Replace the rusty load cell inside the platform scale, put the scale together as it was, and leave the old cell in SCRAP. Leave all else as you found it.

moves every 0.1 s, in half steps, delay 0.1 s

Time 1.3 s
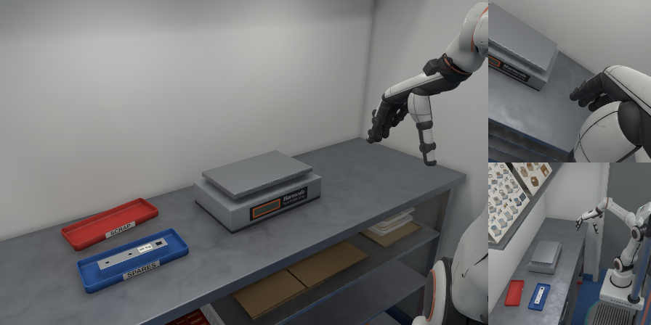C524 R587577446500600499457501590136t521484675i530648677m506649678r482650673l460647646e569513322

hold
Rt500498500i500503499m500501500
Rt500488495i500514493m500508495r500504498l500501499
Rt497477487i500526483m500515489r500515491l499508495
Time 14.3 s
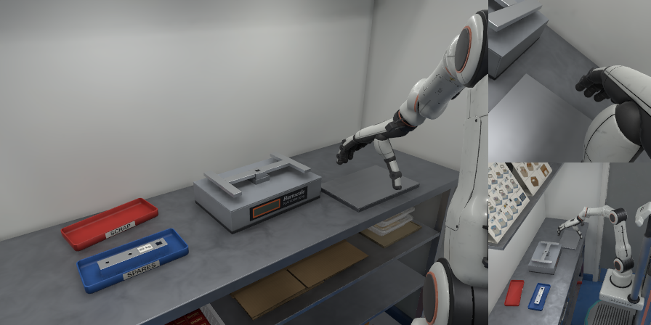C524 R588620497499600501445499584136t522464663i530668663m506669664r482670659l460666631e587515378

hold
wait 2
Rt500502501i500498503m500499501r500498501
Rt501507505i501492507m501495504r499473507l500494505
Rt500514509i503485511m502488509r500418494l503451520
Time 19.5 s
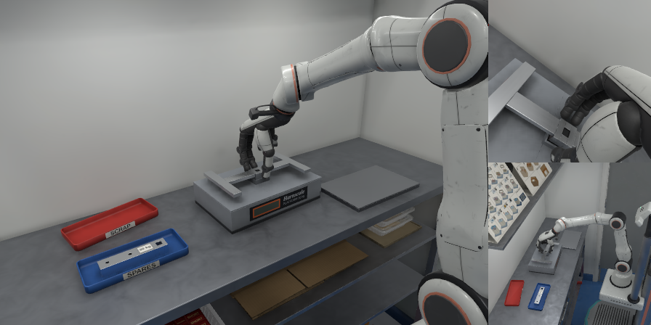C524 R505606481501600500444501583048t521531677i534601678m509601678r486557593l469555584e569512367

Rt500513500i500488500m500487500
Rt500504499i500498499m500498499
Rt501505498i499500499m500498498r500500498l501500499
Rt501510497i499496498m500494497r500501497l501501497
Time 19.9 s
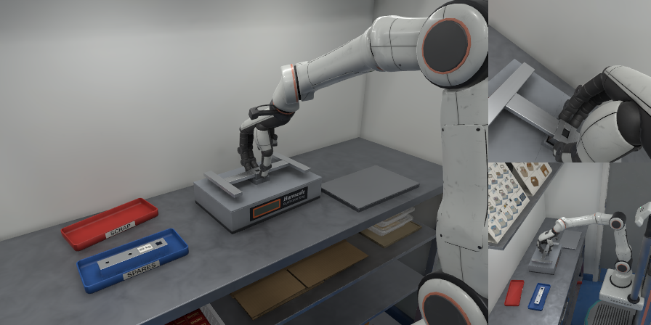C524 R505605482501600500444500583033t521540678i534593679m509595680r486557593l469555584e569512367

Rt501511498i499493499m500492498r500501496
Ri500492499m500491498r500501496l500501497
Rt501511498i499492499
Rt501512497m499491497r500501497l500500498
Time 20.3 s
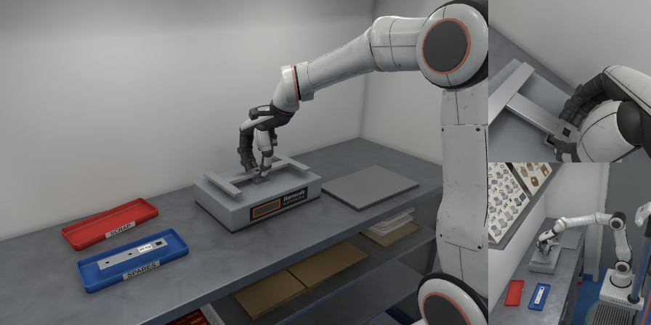C524 R505606481501600500444501583032t521542676i534594678m509595678r486558590l470556581e569512367

Rt501514497i499492498m499490497
Rt501511498i499494499m500493498
Rt501503499i500498499m500498499r500500501
Rt500499500i500501500m500501500l500500501
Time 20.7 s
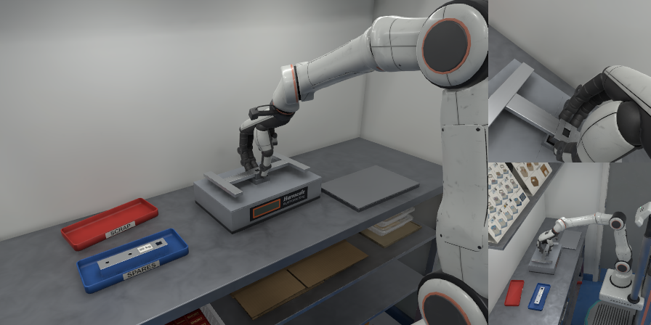C524 R505606481501600500444500583032t521541677i534594678m509595679r486559587l469557579e569512367

Rt500499500i500501500m500501500
Rt500498500i500502500m500502500
Rt500498500i500502500m500503500
Rt500496500i500504500m500504500
Rt500496500i500503500m500502500r500499501l501500501
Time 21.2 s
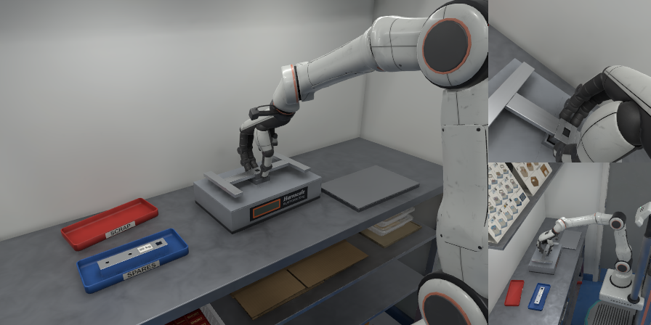C524 R505606481501600500444501583036t521539677i534596678m509597679r486558588l469557580e569512367

Ri500501500r500500503l501500502
Rt501499500m500499500r500500503l500500502
Rm500498499r500500503l500500502
Ri500499500r500500503l500500502
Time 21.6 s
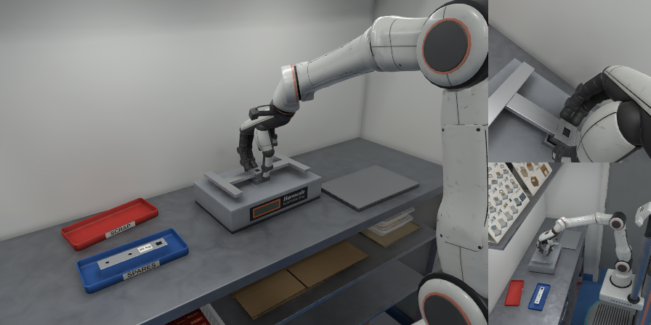C524 R505606481501600500444501583043t521535677i534599678m509600679r486558590l470557582e569512367

Rr500499502
Rr500499502l501499501
Rl501499501
hold
R501502499
R501506499t500504500i500496500m500497500
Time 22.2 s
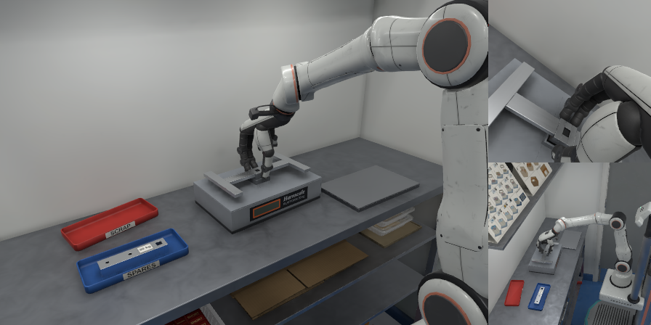C524 R505606481501600500444501583042t521535677i534598678m509598678r486557594l470555584e569512367

Rt500506500i500494500m500492500
Rt500506500i500494500m500490500
Rt500506500i500493500m500494500
Rt500506498i499496499m500497498
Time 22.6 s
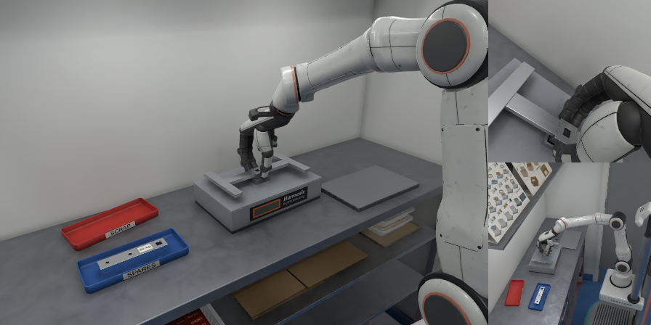C524 R505606482501600500444500583034t521539677i534594679m509595679r486557594l470555584e569512367

Rt501518495i498491497m499492496r499501496l500501497
Rt503529491i498486495m499486494r500500496l501500496
Rt503530490i498483495m499483494r500500496l501501496
Rt504530490m499483493r500500496l501501496
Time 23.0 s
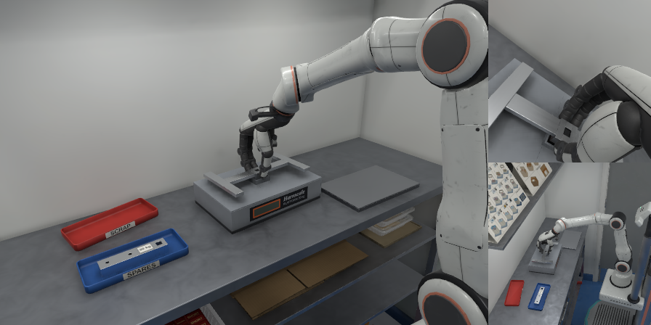C524 R504606482501600500444500583030t521542676i534593678m509595678r486557590l470556581e569512367

Rr500500496
Rr500501496l500501497
Ri497482495r500501496l500501497
hold
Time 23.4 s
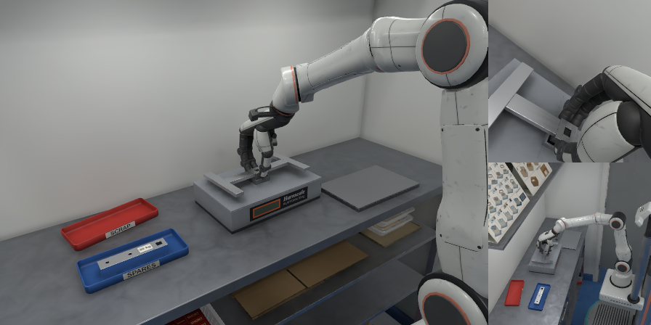C524 R504606482501600500444500583030t521542676i534593678m509595678r486558585l470558577e569512367

R504498496r499501496l500501497
R504488496
R504474496
R504460499t504528491i498482494m500482493r500502498l500501498
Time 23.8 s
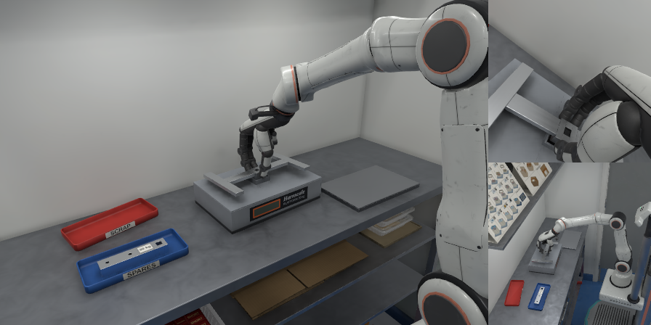C524 R504606481501600500444501583030t521543676i533593679m509595678r486558581l469559574e569512367

R508458500
R530468504
R559480511
R588492517
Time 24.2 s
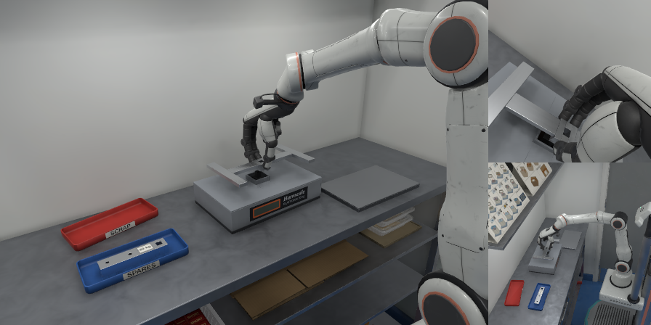C524 R509599482501600500444501583030t521541677i534592678m510593678r486560580l469560572e571511365

R605506520
R612512521
R613512520t503530490m499485494r499501499
R612512521500502500500
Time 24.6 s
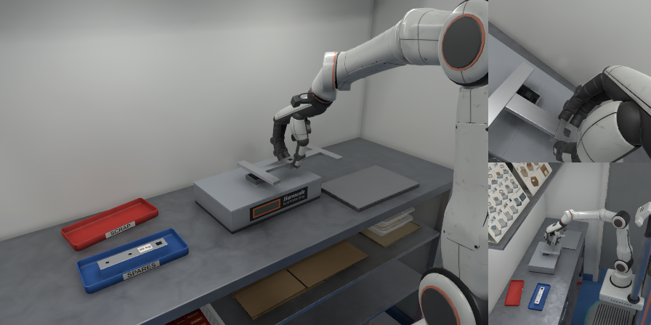C524 R531601487500600500444500583030t521541677i534592678m510593678r486560580l469560572e574511364

R612514521
R613514520
R612512521
R612512521
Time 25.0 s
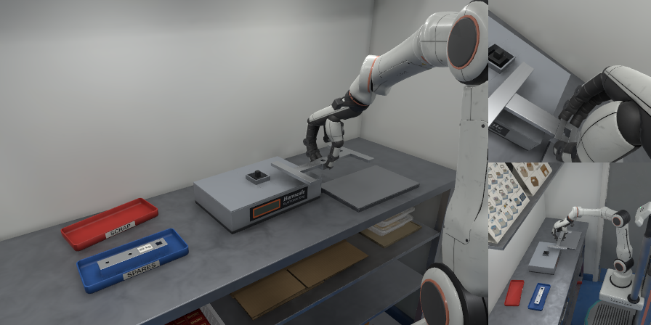C524 R552604491499600500444500583030t521541677i534592678m510593678r485561579l469560572e578511367

R610514520
R600516518
R591518517500502497500
R571524511
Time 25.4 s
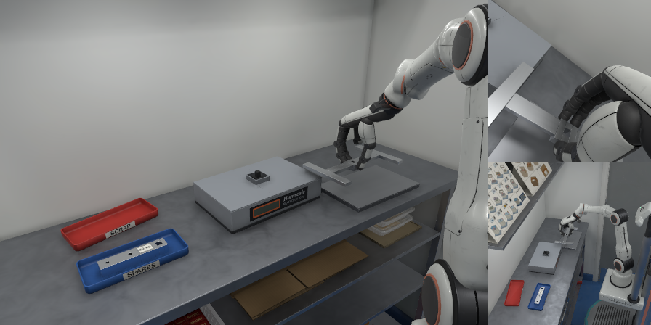C524 R576608496499600500444500583030t521541677i534592678m510593678r485561579l469560572e583513373

R555530510
R538540507
R525544503
R513538499
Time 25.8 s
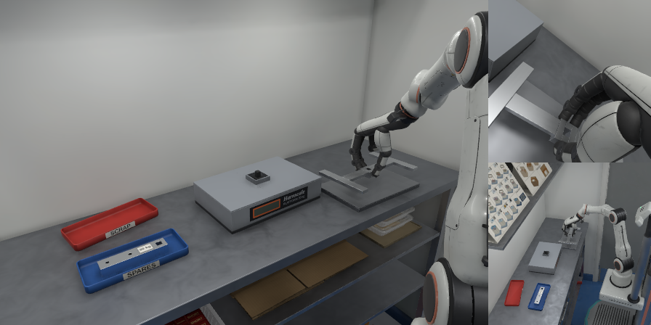C524 R590617499500600499445501583030t521541677i534592678m510593678r485561579l469560572e587516380

R504526499
R499516499
R499508499
hold
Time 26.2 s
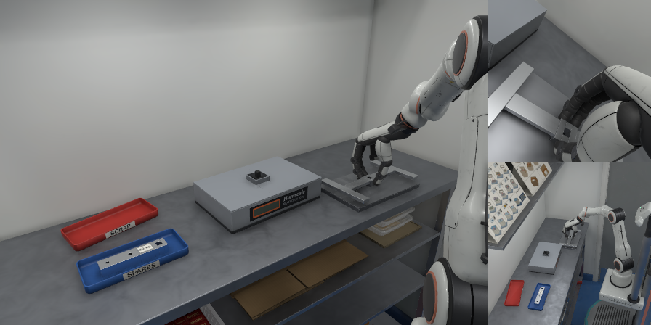C524 R591623499500600499445501584030t521541677i534592678m510593678r485561579l469560572e588517382

hold
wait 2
R497498497
hold
hold
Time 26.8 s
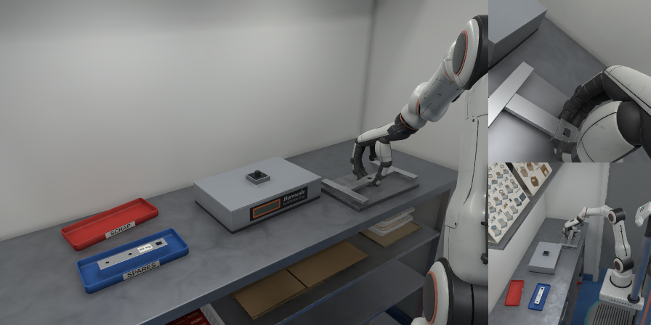C524 R591623499500600500445501584030t521541677i534592678m510593678r485561579l469560572e588517382

hold
R499500499t502516496i499492498m499492498
Rt499500500i500499500m500499500
Rt500499500i500501500m500501500
R500500497t500499500i500502500m500502500
Rt500499500i500502500m500502500
Rt500498500i500503500m500503500
Rt500492500i500507500m500507500r500498505l501498505
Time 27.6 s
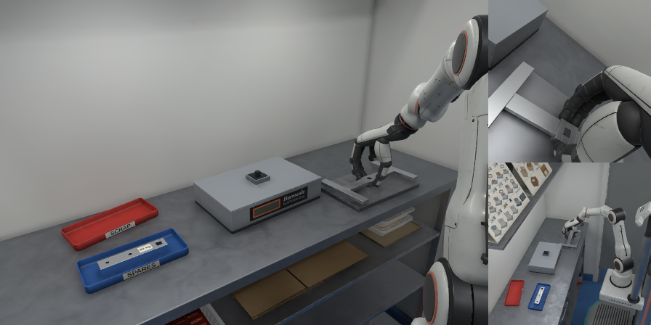C524 R590623499500600499445501584035t521538677i534594678m509595678r485561579l469560572e588517382

Rt500493500m500505500l500498504
Rt500496500r500498510l501497508
Rl500500505
Rr500499506l500501504
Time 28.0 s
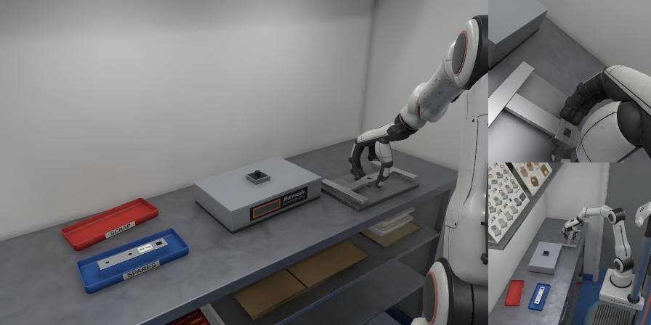C524 R590623499500600499445501584048t521532677i534601678m509601678r486559584l469558576e588517382

Rr500500503l500500502
Rr500500503l501500502
Rr500500502l501499502
R500490497
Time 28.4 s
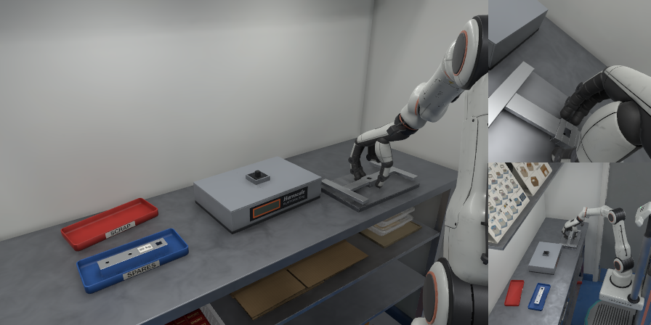C524 R590623499500600499445501584048t521532677i534601678m509601678r486558593l469557582e588517382

R500474497
R500462500l501499501
R500462500
R484464496t500496500i499504500m500505500
